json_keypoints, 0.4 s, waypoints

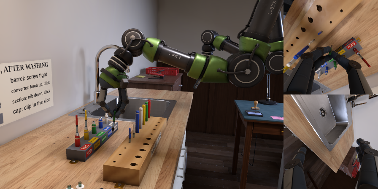R 393 -338 201, 67 -27 -70, 64 -26 72, 126, tips 0 -75 146, 12 74 147, -12 74 147. L 564 310 144, 2 -6 -100, 72 69 -3, 0, tips 0 6 144, 12 -8 146, -12 -3 145. Base. Camera 260 1032 365, 27 -94 -20, -96 -28 2
{"right": {"points": [312.8, -305.8, 284.8, 345.6, -318.7, 148.8, 439.7, -357.4, 253.6], "thumb": [0.0, -74.9, 145.6], "index": [11.5, 73.7, 146.7], "middle": [-11.5, 73.7, 146.7]}, "left": {"points": [561.9, 317.0, 263.3, 571.3, 316.7, 143.2, 556.9, 302.9, 143.8], "thumb": [0.0, 6.0, 144.3], "index": [11.5, -7.7, 146.4], "middle": [-11.5, -3.4, 144.9]}, "base": [0.0, 0.0, 0.000]}

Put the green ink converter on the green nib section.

{"right": {"points": [312.8, -305.8, 284.6, 345.7, -318.7, 148.6, 439.7, -357.4, 253.6], "index": [11.5, 73.6, 146.8], "middle": [-11.5, 73.6, 146.8]}, "left": {"points": [633.5, 266.6, 278.9, 645.7, 256.4, 159.5, 632.5, 241.5, 161.1], "thumb": [0.0, 0.5, 141.7], "index": [11.5, 0.1, 143.4], "middle": [-11.5, -0.8, 143.7]}, "base": [0.1, 0.0, 0.000]}
